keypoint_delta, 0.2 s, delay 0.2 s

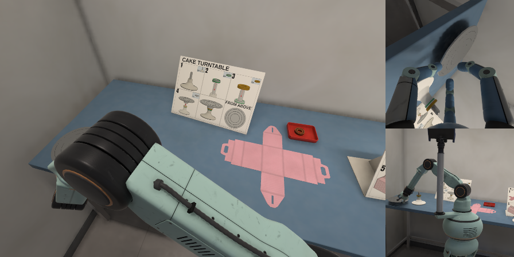R -424 617 397, -42 54 73, -27 -84 47, 36, tips 0 -26 147, 23 13 146, -22 13 146. Base. Head -20 47. Camera 708, 0 73 69, 100 0 0

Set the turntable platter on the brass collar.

R487558519483467525491449510t500500500i500500500m500500500 B500500500 E501499
